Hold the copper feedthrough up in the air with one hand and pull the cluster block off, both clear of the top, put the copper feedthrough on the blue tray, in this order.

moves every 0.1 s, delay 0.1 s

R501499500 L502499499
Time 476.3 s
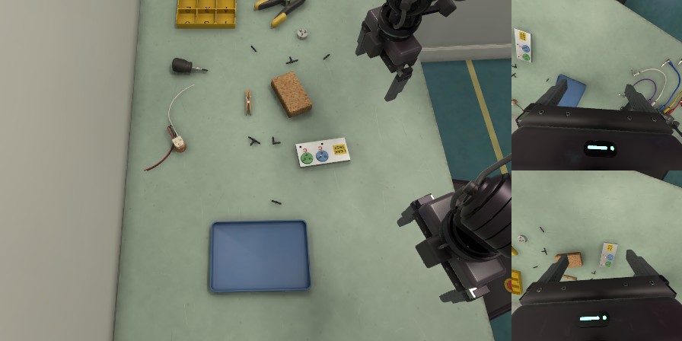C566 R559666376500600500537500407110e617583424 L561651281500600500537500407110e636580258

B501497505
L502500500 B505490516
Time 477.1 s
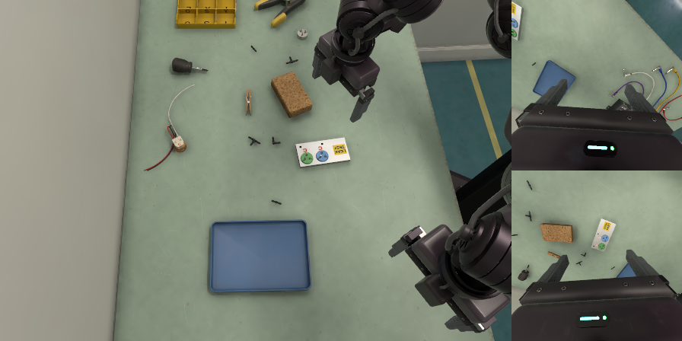C566 R535666362500600500556500417110e586583422 L558651270500600500556500417110e636580263

B520464562
B517469554
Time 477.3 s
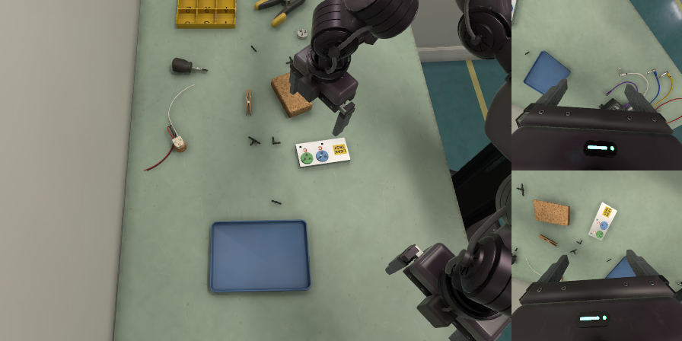C566 R525666354500600500565500424110e569583418 L558651265500600500564500424110e636580266

B512476542
B508484527
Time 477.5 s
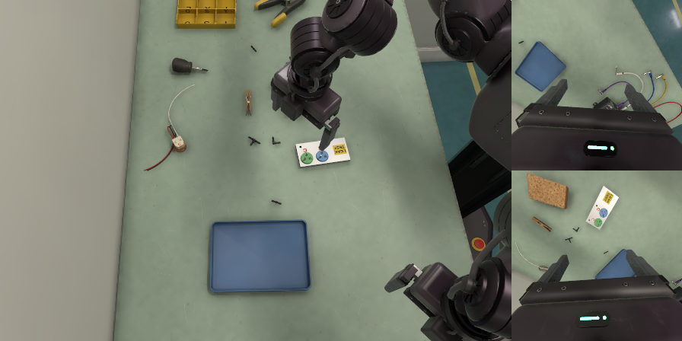C566 R518667346501600500570500429110e556582414 L558652260500600500570500429110e636580267

B503493511
hold
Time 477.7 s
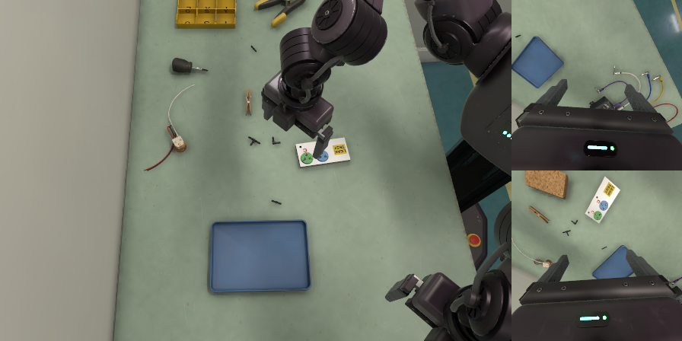C566 R516666343501600500573500431110e549582411 L558651258500600500573500431110e636579268

hold
hold
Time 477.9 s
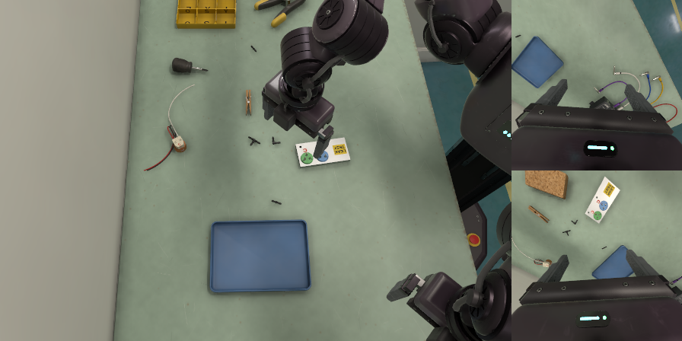C566 R516666343500600500573500431110e549583411 L558651258500600500573500431110e636579268

hold
hold
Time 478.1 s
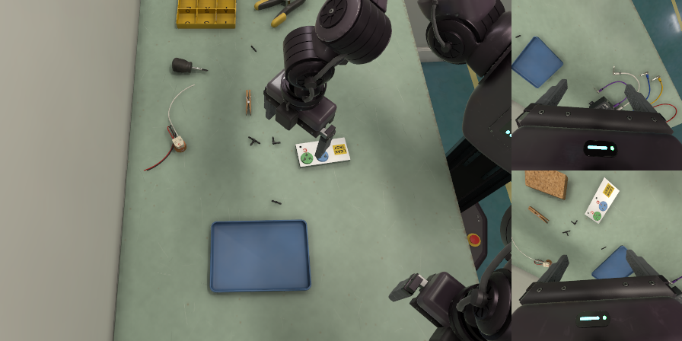C566 R517666343500600500573500431110e549583411 L559651258500600500573500431110e636579268

hold
hold
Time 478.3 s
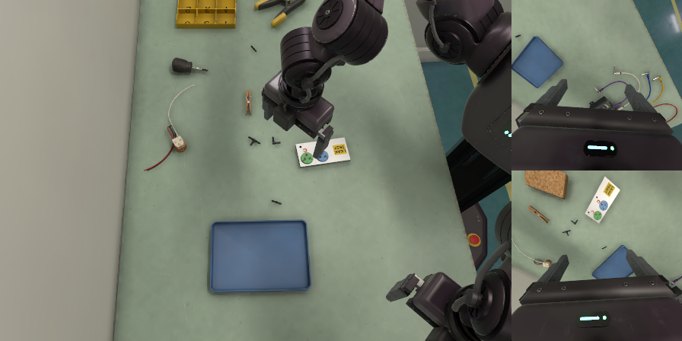C566 R516666343500600500573500431110e549583411 L558651258500600500573500431110e635580269

hold
R492502503499495500460 L500502504500505504460
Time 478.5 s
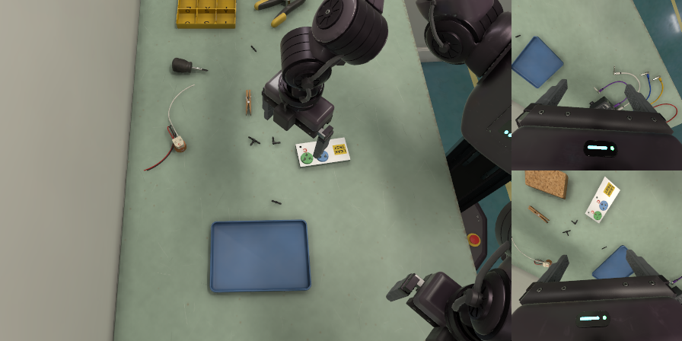C566 R516666343500600500573500431110e549583411 L558651258500600500573500431110e635580269

R481506507497489500460 L496505508501510508460
R472509510495484501460 L494506511502514511460
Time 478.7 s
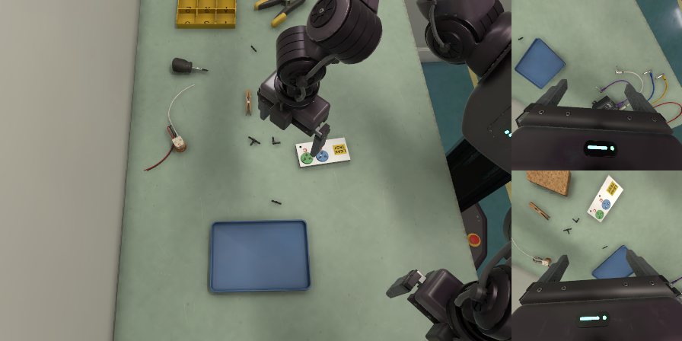C566 R513667344501600499576499436110e548583411 L558652259496600500569503427110e637580267

R466511512494481501460 L492507515502518514500
R461513514493478501460 L491509519502522518460
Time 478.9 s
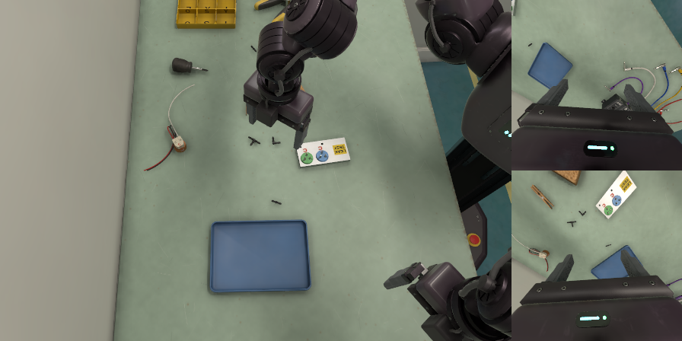C566 R506670346501600494584496447083e547585413 L556654262487599503559510420100e641581262

R458516515493476502466 L489510522502526522460e528515469
R457519516493475502500 L488510526503529524469
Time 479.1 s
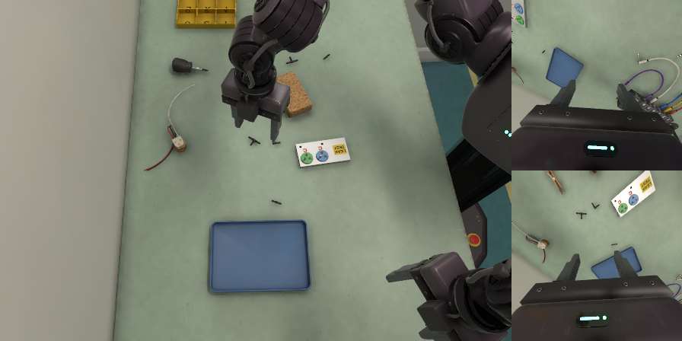C566 R497673350502599489593494463057e546587414 L553656267474596508541518411071e647583255

R457521516493475501500 L488510528503531525500
R457523515493476501500 L488511528503531525500
